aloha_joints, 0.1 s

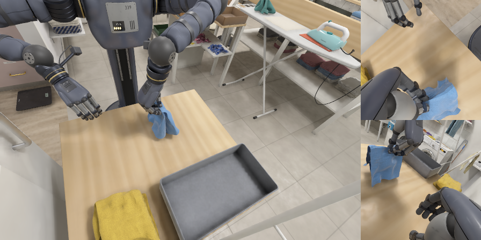R joints 67 82 -79 135 53 -38 47, 445 -214 902, 12 24 -96, 91 37 21, 31, tips 15 24 124, 21 69 125, 4 70 125, -13 70 122, -28 72 109. L joints 108 9 -111 76 117 -68 -30, 534 -3 938, 0 45 -89, -1 89 45, 0, tips 14 -38 125, 21 -52 126, 5 -52 126, -13 -49 123, -28 -49 109. Torso joints 626. Base. Camera 929 -160 1389, -52 36 -77, 44 89 12
[1.881, 0.162, -1.943, 1.328, 2.045, -1.194, -0.526, 0.00, 0.014, -0.038, 0.125, 0.021, -0.052, 0.126, 0.005, -0.052, 0.126, -0.013, -0.049, 0.123, -0.028, -0.049, 0.109, 1.166, 1.424, -1.385, 2.353, 0.929, -0.671, 0.827, 0.32, 0.015, 0.024, 0.124, 0.021, 0.069, 0.125, 0.004, 0.070, 0.125, -0.013, 0.070, 0.122, -0.028, 0.072, 0.109, 0.626, 0.000, 0.000, 0.000]

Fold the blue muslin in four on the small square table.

[1.869, 0.042, -1.976, 1.227, 2.026, -1.269, -0.503, 0.00, 0.021, -0.083, 0.100, 0.018, -0.027, 0.113, 0.005, -0.037, 0.118, -0.013, -0.046, 0.122, -0.028, -0.050, 0.109, 1.166, 1.424, -1.386, 2.353, 0.929, -0.670, 0.827, 0.32, 0.015, 0.024, 0.124, 0.021, 0.069, 0.125, 0.004, 0.070, 0.125, -0.013, 0.069, 0.122, -0.027, 0.071, 0.109, 0.626, 0.000, 0.000, 0.000]
